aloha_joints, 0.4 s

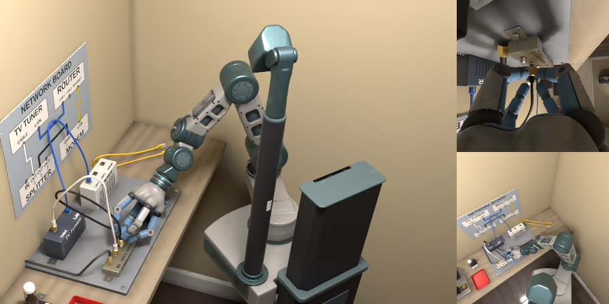R joints 22 -91 16 134 -32 -16 -79, 214 413 79, -24 79 -57, -80 17 58, 28, tips 0 -23 157, 23 0 157, 0 23 158, -24 0 158. Torso joints 552. Base. Camera -910 912 1312, 64 -47 -61, -55 -83 7
[0.388, -1.588, 0.275, 2.337, -0.559, -0.274, -1.377, 0.17, 0.000, -0.023, 0.157, 0.023, 0.000, 0.157, 0.000, 0.023, 0.158, -0.024, 0.000, 0.158, 0.552, 0.000, 0.000, 0.000]

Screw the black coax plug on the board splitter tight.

[0.213, -1.421, 0.307, 2.064, -0.551, 0.293, -1.456, 0.17, 0.000, -0.024, 0.157, 0.023, 0.000, 0.157, 0.000, 0.023, 0.158, -0.023, 0.000, 0.158, 0.552, 0.000, 0.000, 0.000]
